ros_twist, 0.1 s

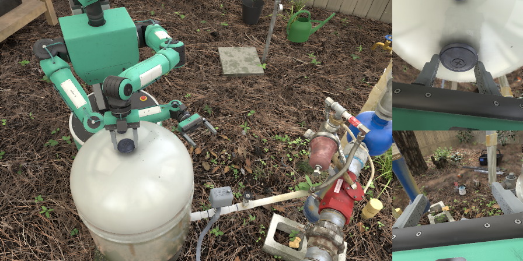R 666 287 655, 96 28 -7, 28 -96 -1, 110. L 754 -64 874, 33 -9 -94, 25 97 -1, 59. Camera 1463 -148 1731, -59 29 -75, 40 91 4

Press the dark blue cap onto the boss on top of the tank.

right_twist: {linear: {x: 0.000, y: 0.000, z: 0.000}, angular: {x: 0.00, y: 0.00, z: 0.00}}
right_gripper: {position: 0.110}
left_twist: {linear: {x: 0.000, y: 0.001, z: -0.027}, angular: {x: 0.00, y: 0.00, z: 0.00}}
left_gripper: {position: 0.052}
